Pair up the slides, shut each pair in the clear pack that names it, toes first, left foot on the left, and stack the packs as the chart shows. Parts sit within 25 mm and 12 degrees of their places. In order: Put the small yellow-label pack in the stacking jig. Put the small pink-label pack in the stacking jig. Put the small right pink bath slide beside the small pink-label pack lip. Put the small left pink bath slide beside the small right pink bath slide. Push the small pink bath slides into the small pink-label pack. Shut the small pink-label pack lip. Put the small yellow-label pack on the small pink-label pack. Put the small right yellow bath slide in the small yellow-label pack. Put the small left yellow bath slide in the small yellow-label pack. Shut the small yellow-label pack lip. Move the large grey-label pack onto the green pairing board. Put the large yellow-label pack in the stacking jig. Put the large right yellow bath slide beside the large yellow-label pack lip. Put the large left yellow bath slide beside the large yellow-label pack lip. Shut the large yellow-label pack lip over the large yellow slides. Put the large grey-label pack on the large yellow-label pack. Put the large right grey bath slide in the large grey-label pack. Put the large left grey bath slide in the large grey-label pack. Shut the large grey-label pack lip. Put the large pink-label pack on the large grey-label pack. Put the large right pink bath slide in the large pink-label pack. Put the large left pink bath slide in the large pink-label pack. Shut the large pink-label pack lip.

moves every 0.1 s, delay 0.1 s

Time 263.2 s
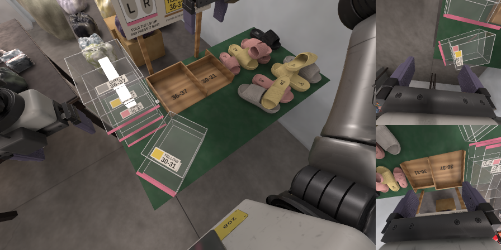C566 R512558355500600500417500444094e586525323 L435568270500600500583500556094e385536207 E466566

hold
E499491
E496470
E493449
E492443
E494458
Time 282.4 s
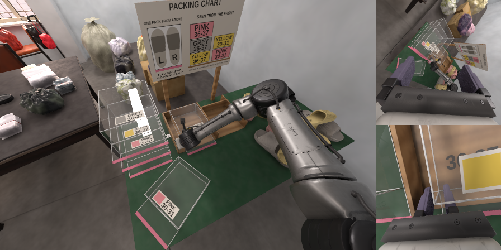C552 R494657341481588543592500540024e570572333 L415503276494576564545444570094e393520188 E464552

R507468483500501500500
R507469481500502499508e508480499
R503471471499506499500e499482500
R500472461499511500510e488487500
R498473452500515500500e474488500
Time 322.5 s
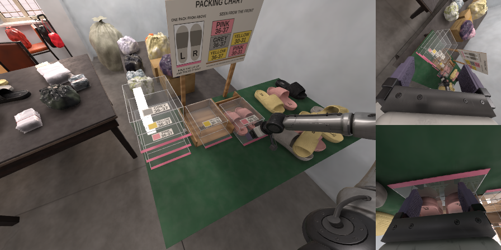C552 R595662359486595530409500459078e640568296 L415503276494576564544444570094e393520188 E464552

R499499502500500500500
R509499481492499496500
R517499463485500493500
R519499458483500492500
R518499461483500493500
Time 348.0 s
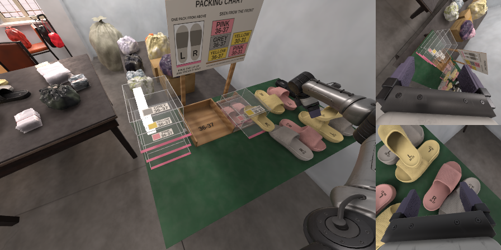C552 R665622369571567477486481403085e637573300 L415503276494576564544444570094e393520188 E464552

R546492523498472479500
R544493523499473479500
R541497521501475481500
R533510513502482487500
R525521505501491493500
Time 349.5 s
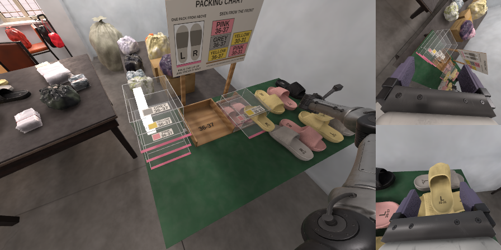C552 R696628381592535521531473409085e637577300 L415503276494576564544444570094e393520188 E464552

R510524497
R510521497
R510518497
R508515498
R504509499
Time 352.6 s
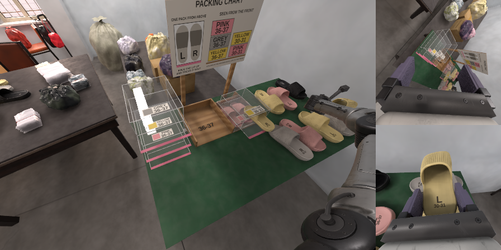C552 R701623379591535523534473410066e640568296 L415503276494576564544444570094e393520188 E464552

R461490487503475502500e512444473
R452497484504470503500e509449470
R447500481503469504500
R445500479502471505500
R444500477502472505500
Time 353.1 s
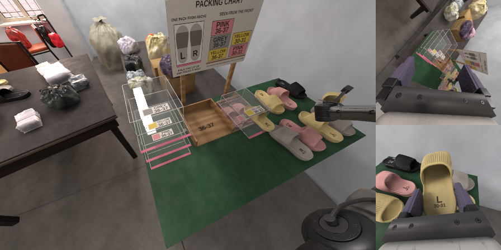C552 R677619371566536566574480436066e645543281 L415503276494576564544444570094e393520188 E464552

R444500475502473505500
R444500473502475504500
R445499472502476504500e509493470
R446499470501476504500
R448499468500477504500
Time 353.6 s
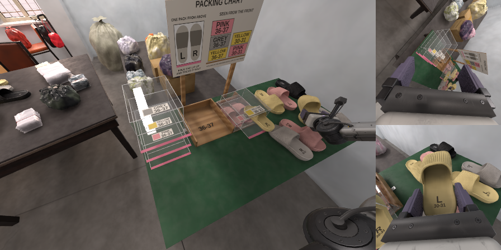C552 R647618356526537589597488477066e648536265 L415503276494576564545444570094e393520188 E464552

R449499466500478504500
R450499464500479504500
R451500462500479504500
R453501461500479504500
R455504460499478504500
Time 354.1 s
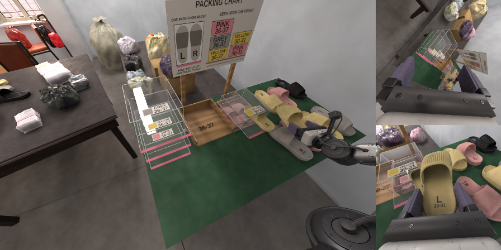C552 R620618337487537592599495516066e651534252 L415503276494576564545444570094e393520188 E464552

R459509460499479503500
R468522468499485502500e508518495
R477532479499491502500e508526513
R485530489
R493521495
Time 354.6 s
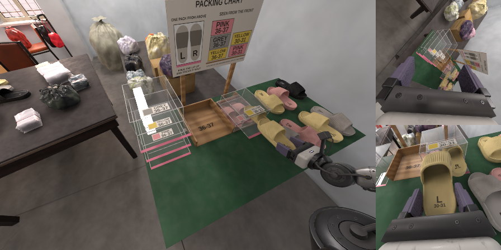C552 R603628320461537584591500542066e654543252 L415503276494576564545444570094e393520188 E464552

R498511498
hold
hold
hold
R498501505
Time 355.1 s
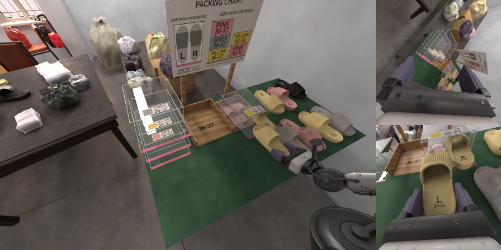C552 R602632319461538584591500542066e654545254 L415503276494576564544444570094e393520188 E464552

R496503510
R492506519501499500500
R488509526
R486510530
R486509531
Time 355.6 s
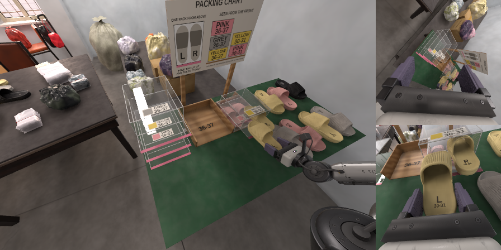C552 R597636330460537584590500543066e654552264 L415503276494576564544444570094e393520188 E464552

R487508529
R487506527
R488504527
R488502526
R488501525
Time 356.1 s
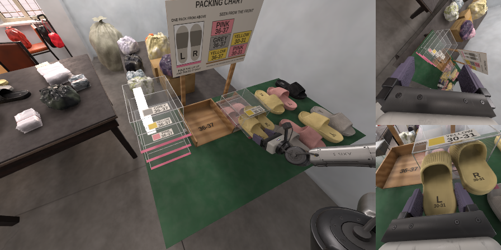C552 R590639346460537584590500543066e651559276 L415503276494576564544444570094e393520188 E464552

R488501524
R489501525
R490500523500500500511
R493500514
hold
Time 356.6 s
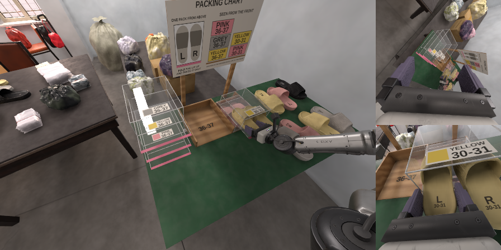C552 R584639357460537584590500543067e648563283 L415503276494576564544444570094e393520188 E464552

R501500500
hold
hold
hold
R501494497
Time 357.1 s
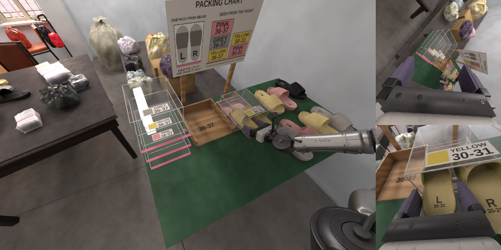C552 R584639358460537584590500543077e648564283 L415503276494576564545444570094e393520188 E464552

R504489493499500499500
R510487488493500496500e507484481
R514489484487500494500
R516495483482500492500
R517502484478500490500e492462498
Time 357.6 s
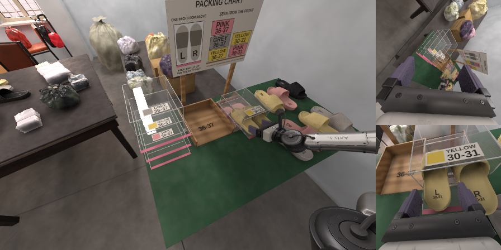C552 R590634351465555576591500542077e650552276 L415503276494576564544444570094e393520188 E464552

R517505486478500489500e485460508
R515504486479500490500e479459514
R515504487480500491500e473458519
R515504487481501492500e466458524
R515503488482501492500e458459529
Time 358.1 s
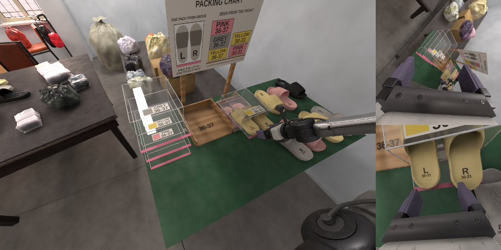C552 R599636343478584549591500542077e637530284 L415503276494576564544444570094e393520188 E464552

R513503488483500492500
R513503488483500492500
R512507489484500492500
R508516493487500494500
R503519500492500497500
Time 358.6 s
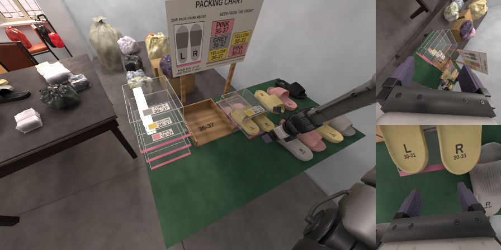C552 R605640338490597522591500542077e611518302 L415503276494576564545444570094e393520188 E464552

R497511511498500499500
R492502519502501500500
R490499523504500501500
R490499523504500502500
R490499522503500502500
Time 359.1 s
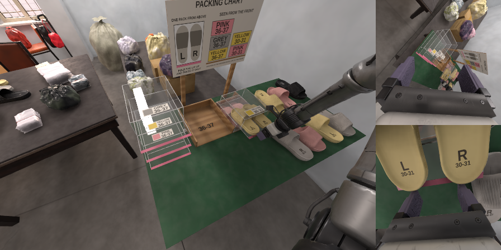C552 R601643346490597523591500542077e607521307 L415503276494576564545444570094e393520188 E464552

R490500523503500501500
R490499523504500501500
R490499522504500502500
R490499522504500502500
R491500519503500501500
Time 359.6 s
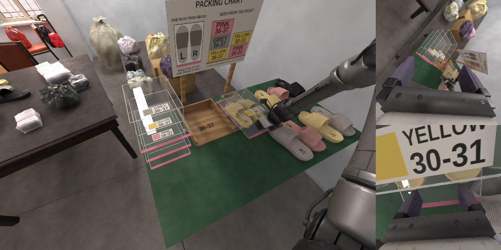C552 R596643359487595529591500542077e604524311 L415503276494576564544444570094e393520188 E464552

R495500511
R501499499502500501500
R508497486505500502500
R513496477508500503500
R512496473508500504500
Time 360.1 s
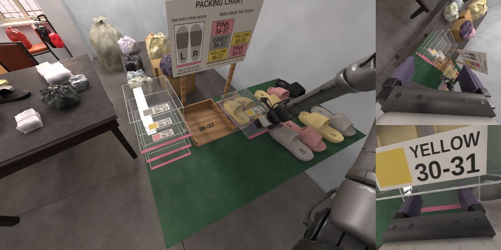C552 R597641357484591537591499542077e616526305 L415503276494576565544444570094e393520188 E464552

R510496474508500504500
R510496476508500504500e544512460
R510496477508500504500e537512461
R509496480507500503500e528512467
R507497485505500503500e521509473
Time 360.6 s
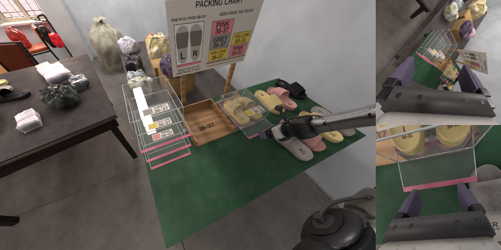C552 R602639345478584549591499542077e636531287 L415503276494576565545444570094e393520188 E464552

R503499492503500502500e511505485
Re503502496
hold
hold
R501508500
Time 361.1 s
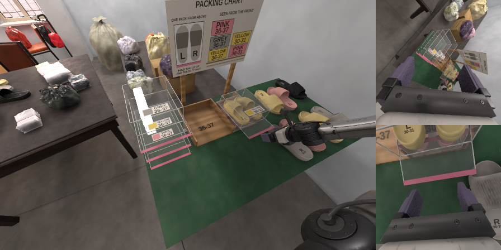C552 R603639342476582552591499542077e642534280 L415503276494576564545444570094e393520188 E464552

R501516501
R500519501
R500519501
R500519501
R500518501
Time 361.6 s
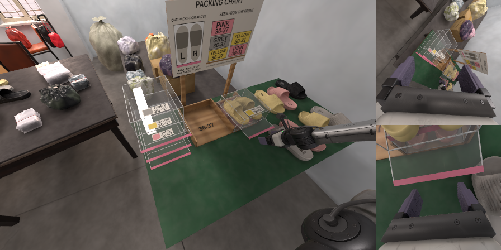C552 R604649342476582552591500542077e644543283 L415503276494576564544444570094e393520188 E464552

R499511504
R498504507
R496500507
R496499507
R498495506
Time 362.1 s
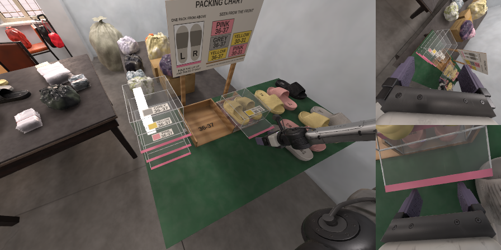C552 R602652346476582552591499542077e643546286 L415503276494576564544444570094e393520188 E464552

R499490504
R498487504
R497485506
R496484508
R496483509
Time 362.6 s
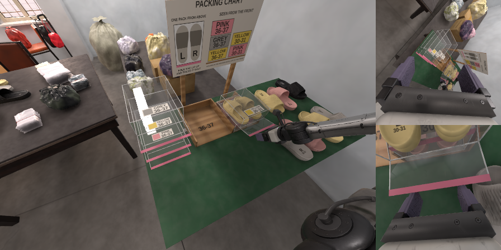C552 R601645349477582552591499542077e640540287 L415503276494576564544444570094e393520188 E464552

R495482512
R494482515
R492484518
R491486519
R490490519
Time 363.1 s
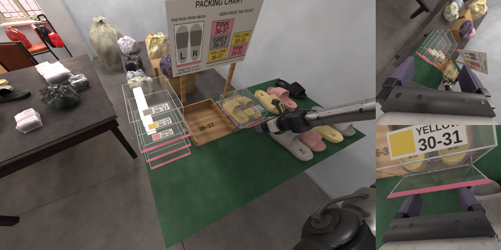C552 R597636357476582552591499542077e633532291 L415503276494576564544444570094e393520188 E464552

R491493519
R492497517
R493499515
R493500514
R494499514
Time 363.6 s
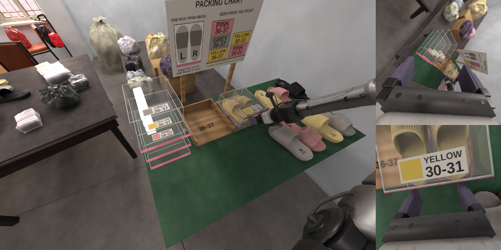C552 R593634366476582552591500542077e626530299 L415503276494576564544444570094e393520188 E464552

R496499509
R499500503
hold
hold
hold
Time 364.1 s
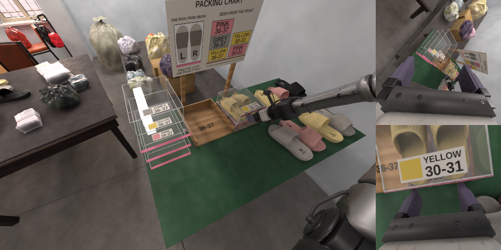C552 R592634368476582552591499542077e624530300 L415503276494576564544444570094e393520188 E464552

R502497495
R505493488499500500500
R509488479
R510485472500500501476
R497487471503503504500
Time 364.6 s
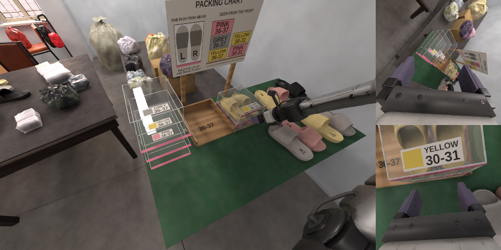C552 R595629360476582552591500542077e628525292 L415503276494576565544444570094e393520188 E464552

R478492474506507507460e531516472
R459493482510511509460
R447491490512514511460
R442485497513517511468
R443480501512518509500
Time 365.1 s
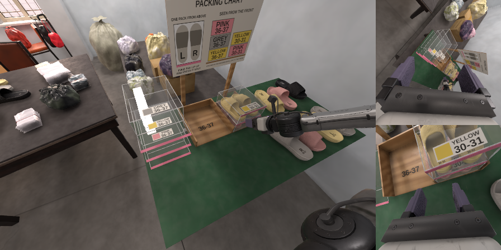C552 R576624351476569569596509525053e640538285 L415503276494576564544444570094e393520188 E464552

R444478504508517507500
R445479504503514505500
R445481499499507501500
R444481495498501498500e460584536
R444480492498496497500e448565535
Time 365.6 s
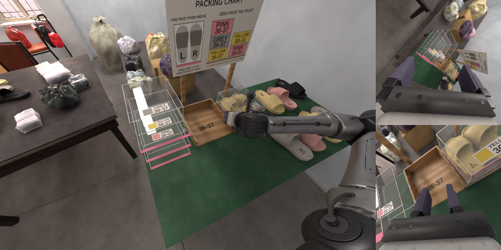C552 R543611351487562578599516504034e630585306 L415503276494576564544444570094e393520188 E464552

R443477491498492497500
R445475489500489496500
R447473486502487496500
R450471481504485496500
R454472477506485495500
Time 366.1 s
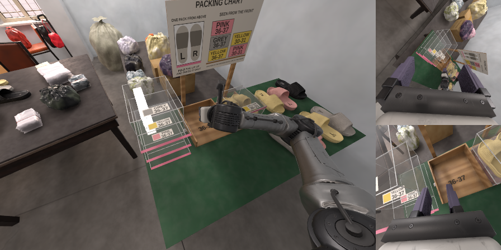C552 R516599345477562575597509522034e604601319 L415503276494576564544444570094e393520188 E464552

R462480480506487495500
R470490487505489497500
R482502497503494498500
R493508504
R499507505
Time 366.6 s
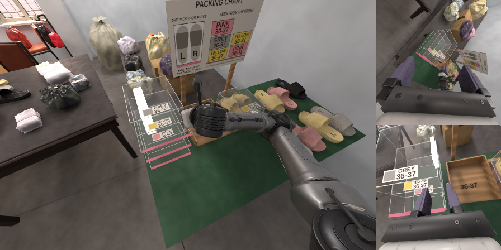C552 R499593338468558575592500540034e585601326 L415503276494576564545444570094e393520188 E464552

R500503502
hold
hold
R499503502
R498508506
R496515511501499500500
